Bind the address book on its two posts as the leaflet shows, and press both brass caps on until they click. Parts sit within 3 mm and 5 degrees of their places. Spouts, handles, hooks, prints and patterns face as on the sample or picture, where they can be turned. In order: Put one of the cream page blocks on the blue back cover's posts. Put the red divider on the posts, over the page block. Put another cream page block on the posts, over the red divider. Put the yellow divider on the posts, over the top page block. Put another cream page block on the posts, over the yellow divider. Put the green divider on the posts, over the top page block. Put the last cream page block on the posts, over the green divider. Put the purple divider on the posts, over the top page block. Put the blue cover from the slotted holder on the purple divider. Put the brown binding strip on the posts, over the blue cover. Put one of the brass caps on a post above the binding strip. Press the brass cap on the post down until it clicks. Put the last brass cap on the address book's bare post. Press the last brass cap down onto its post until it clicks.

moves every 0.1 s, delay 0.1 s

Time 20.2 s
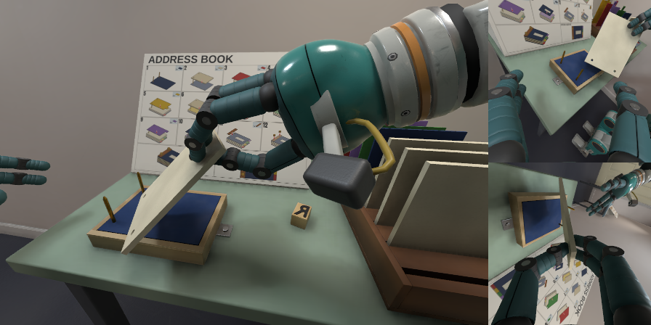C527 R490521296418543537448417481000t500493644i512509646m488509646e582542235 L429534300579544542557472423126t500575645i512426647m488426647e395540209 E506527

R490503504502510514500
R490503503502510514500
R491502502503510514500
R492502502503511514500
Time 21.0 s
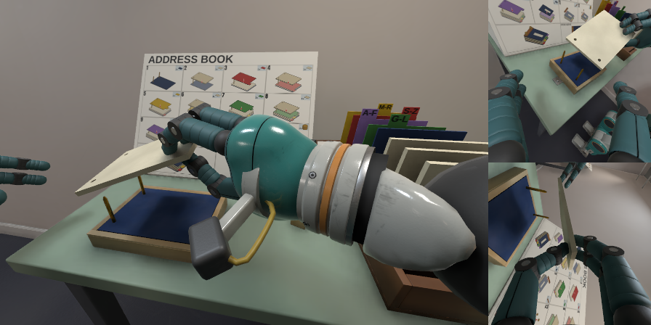C527 R483522300423507563480403487000t500493644i512509646m488509646e563552206 L429534300579544542557472423126t500575645i512426647m488426647e395540209 E506527

R496510500499506507500
R498511500
R499510500500501501500
R500506500
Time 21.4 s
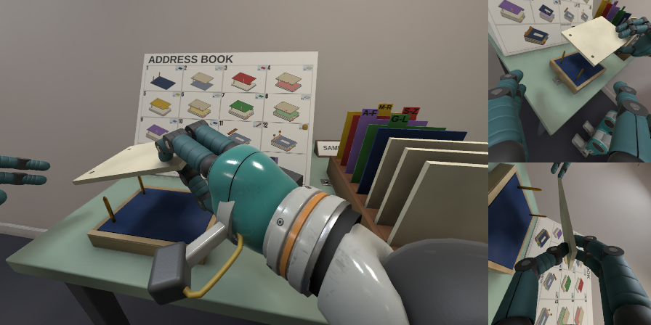C527 R481525300429500570490401489000t500493644i512509646m488509646e558552198 L429534300579544542557472423126t500575645i512426647m488426647e395540209 E506527

hold
hold
hold
R500503500499501501500
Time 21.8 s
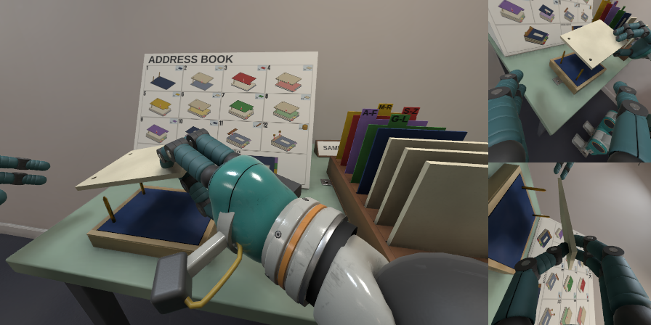C527 R481526300429499570490401489000t500493644i512509646m488509646e558552198 L429534300579544542557472423126t500575645i512426647m488426647e395540209 E506527

R500507500498502501500
R499510499497502501500
R499510499497501501500t500525486i500474485e494499493
R500510500
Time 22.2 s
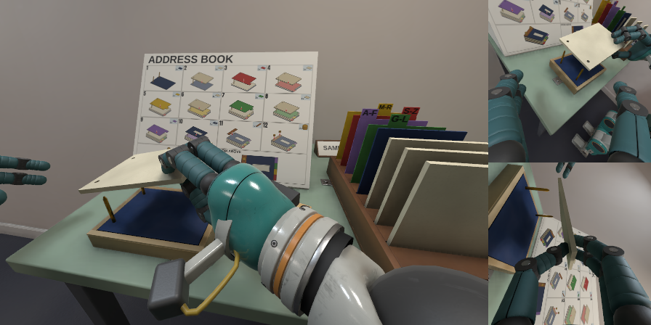C527 R481529300431501572491401492000t500493644i512509646m488509646e557552196 L429534300579544542557472423126t500575645i512426647m488426647e395540209 E506527

R501510500
R500510500
R500508500
R500508500
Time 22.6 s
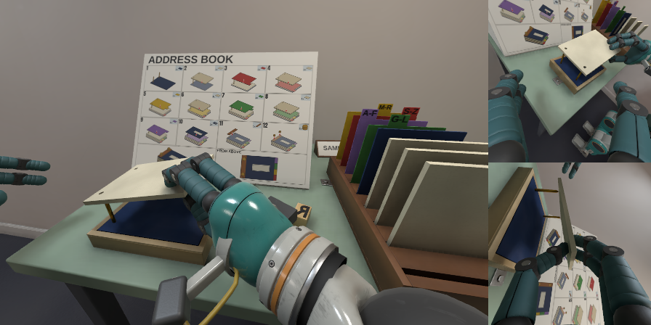C527 R481534300431501572491401493000t500492644i512509646m488509646e558552195 L429534300579544542557472423126t500575645i512426647m488426647e395540209 E506527

R501509500
R501510500
R500509500
R500505500
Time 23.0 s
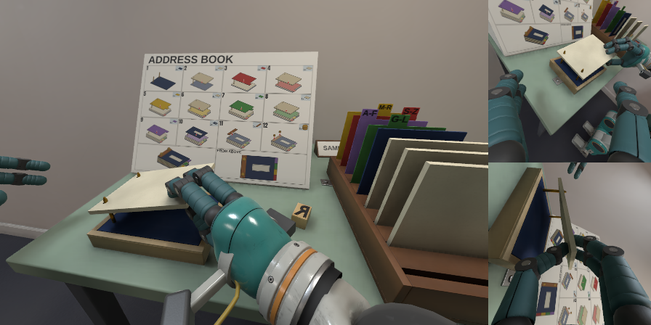C527 R481538300431501572491401493000t500492644i512509646m488509646e561552195 L429534300579544542557472423126t500575645i512426647m488426647e395540209 E506527

hold
R500500500
hold
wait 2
Re506500504
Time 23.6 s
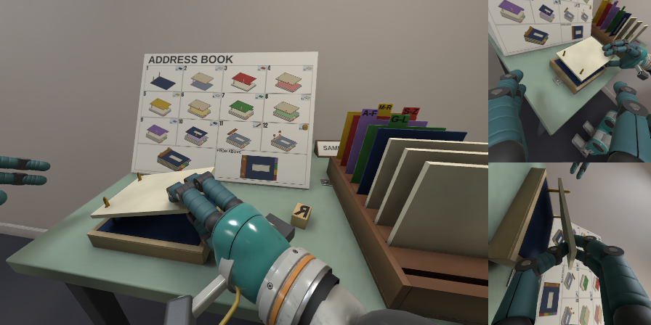C527 R481539300431501572491401493000t500492644i512509646m488509646e561552195 L429534300579544542557472423126t500575645i512426647m488426647e395540209 E506527

Rt500520489i500479488m500478488e509500507
R500499500498500499500t500508496i500491496m500491496
R499499500496501496500t500499500i500501500m500501500
R499500500493502493500t500498500i500502500m500502500
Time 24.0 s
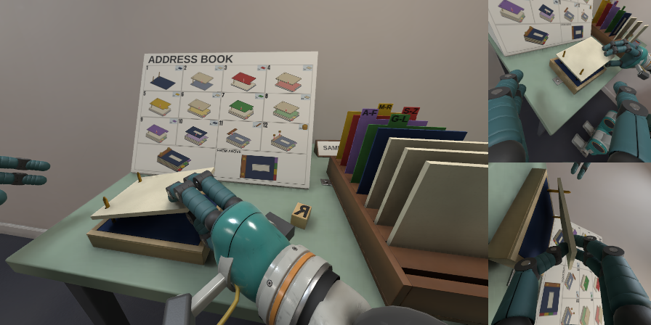C527 R481539300431503572490401494000t500492644i512509646m488509646e563552197 L429534300579544542557472423126t500575645i512426647m488426647e395540209 E506527

R499502500490502490500t500497500i500503500m500503500 L500500500
R499505500487502487500i500503500e470499499
R500508500486502487500t500498500i500502500m500502500e477499508
R501509501487502487500e487500515
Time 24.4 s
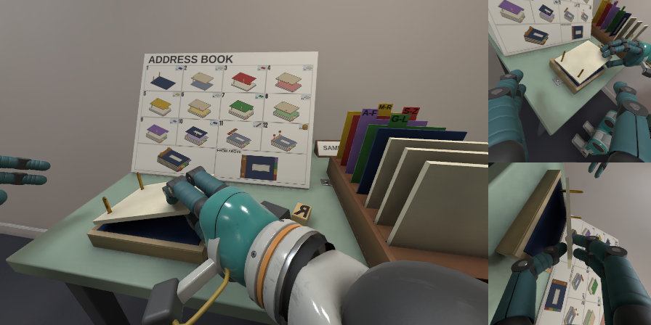C527 R481541300435526571474404512008t500488644i512513646m488513647e551552194 L429534300579544542557472423126t500575645i512426647m488426647e395540209 E506527

R502509501488502488500e494500520
R505506500490502490500e500500519
R508503499492502493500t500501499e504500515
R512500499495501494500e505500512
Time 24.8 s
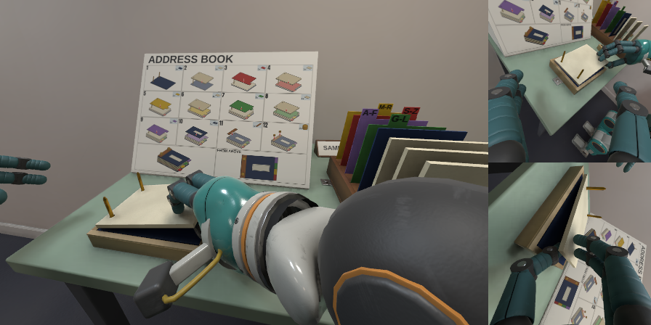C527 R483544300443547567460413528009t500487644i512513646m488513647e548552202 L429534300579544542557472423126t500575645i512426647m488426647e395540209 E506527

R513498499496499495500
R515496500499496495500
R516492502502493494500
R517490505504490494500t500499501i500501500m500501500
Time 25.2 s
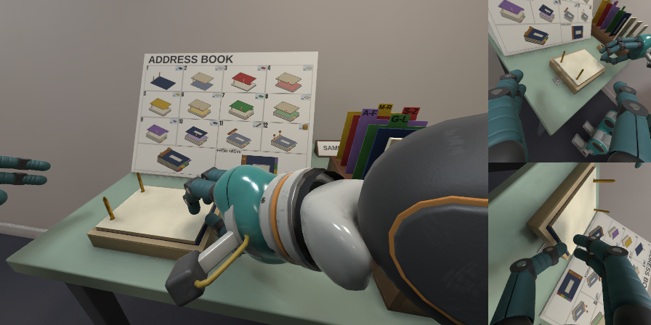C527 R489543299445554563452417529009t500488644i512513646m488514647e551552206 L429534300579544542557472423126t500575645i512426647m488426647e395540209 E506527

R518487506506488494500t500498501
R519485506507487493500t500497501
R519484506507487493500t500498501i500501500
R520482507506487493500t500498501
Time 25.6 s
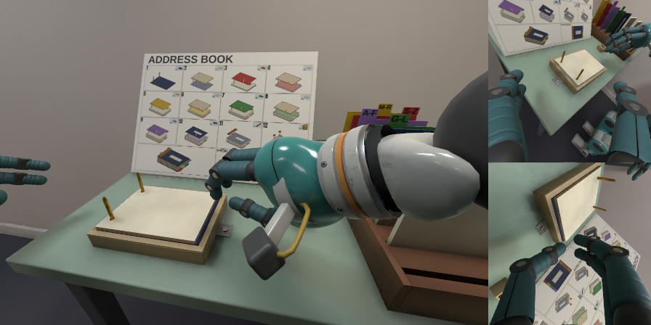C527 R496538301440555558440421512012t500486645i512514646m488514647e564551216 L429534300579544542557472423126t500575645i512426647m488426647e395540209 E506527

R520481507506487494500e527490525
R520481507507487494500
R521481506507487493500t500501500i500498500m500499500
R522480507507487493500t500503499i500497499m500497499
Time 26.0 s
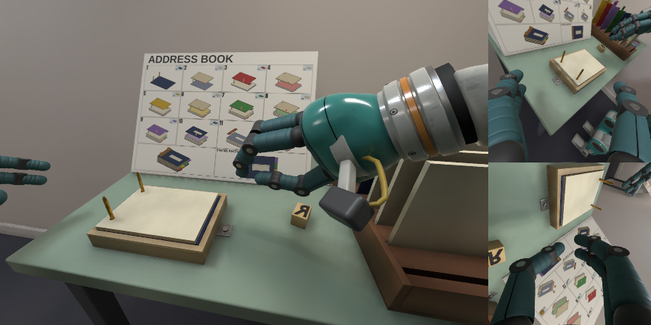C527 R505530304434555551432427492013t500484645i512515646m488514647e576546227 L429534300579544542557472423126t500575645i512426647m488426647e395540209 E506527

R522480508507487494500t500501500i500499500m500499500
R523481509507487494500t500504499i500497499m500496499
R525481509507487493500t500500501i500500501m500500501
R527481511507487493500e523480516
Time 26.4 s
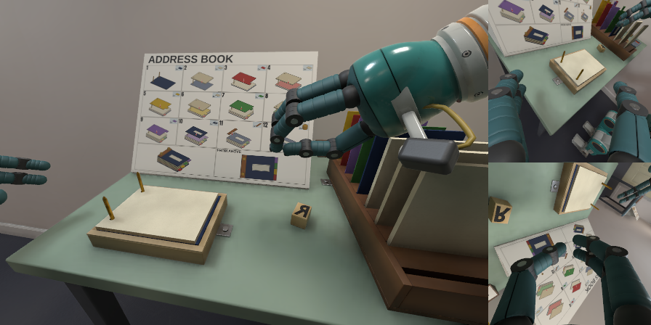C527 R515522307431557544429436471008t500487645i512512646m488512646e589539236 L429534300579544542557472423126t500575645i512426647m488426647e395540209 E506527

R528482512507486494500e520480514
R529484513507486494500m500501500
R531485514508486494500
R532487514508486494500
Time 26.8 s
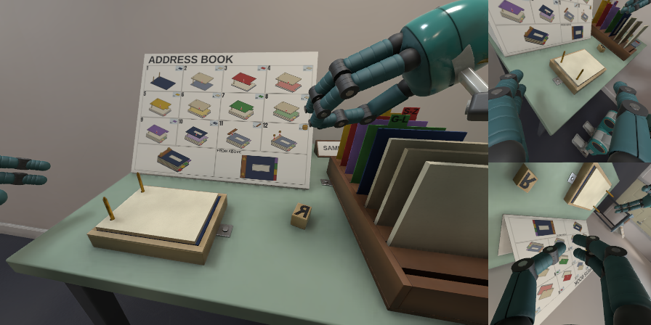C527 R527515312428560536432447450010t500486646i512513647m488513647e599529243 L429534300579544542557472423126t500575645i512426647m488426647e395540209 E506527

R533489514507487494500
R534491515507487493500
R534492515507486493500
R535492514507486494500
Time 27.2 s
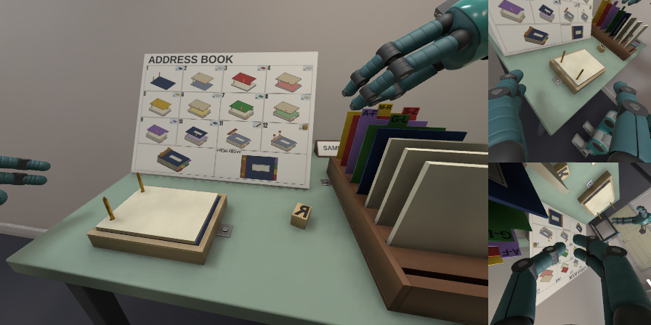C527 R540511317427562528438458433010t500486646i512513647m488513647e606520247 L429534300579544542557472423126t500575645i512426647m488426647e395540209 E506527

R537492513507486494500
R538492513507486494500
R537492514507486494500
R536494514506486494500e509473511
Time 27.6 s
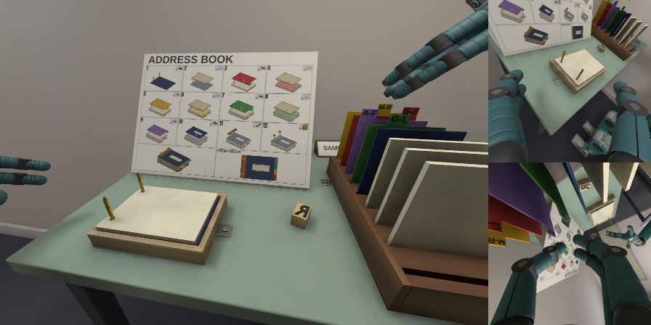C527 R558507324428566518453472416010t500486646i512513647m488513647e611510251 L429534300579544542557472423126t500575645i512426647m488426647e395540209 E506527

R535496513506486494500e510471510
R532501513506486494500e509470509
R529506513506486494500e505473509
R526511512505487495500
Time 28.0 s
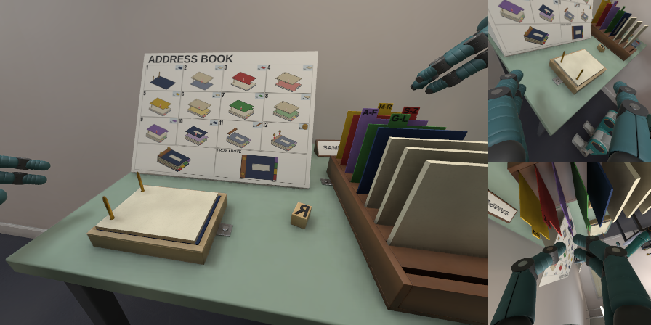C527 R572506329430571509471483406010t500486646i512513647m488513647e615498256 L429533300579544542557472423126t500575645i512426647m488426647e395540209 E506527

R522515511504487495500
R516513508504490496500
R510509505503493497500
R505506502
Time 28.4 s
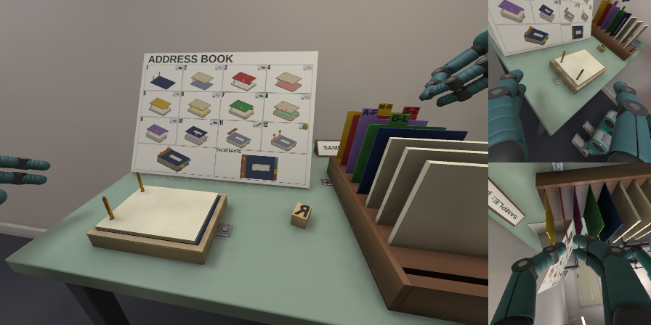C527 R581512333434575502486491401010t500486646i512513647m488513647e613491261 L429534300579544542557472423126t500575645i512426647m488426647e395540209 E506527

hold
hold
R495504502501500499500
R491508503
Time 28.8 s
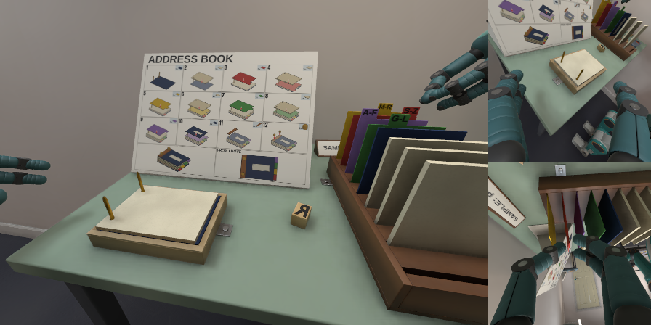C527 R582513333434575501488491401010t500486646i512513647m488513647e612491262 L429534300579544542557472423126t500575645i512426647m488426647e395540209 E506527

R489511503
R489511502
R491510502
R493508501
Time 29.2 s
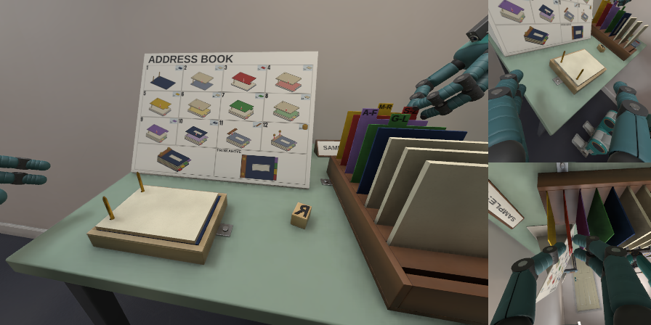C527 R577517335435576502488492401010t500486646i512513647m488513647e611493262 L429534300579544542557472423126t500575645i512426647m488426647e395540209 E506527

hold
R499502500
hold
Rt500506500i500494500m500494500
hold
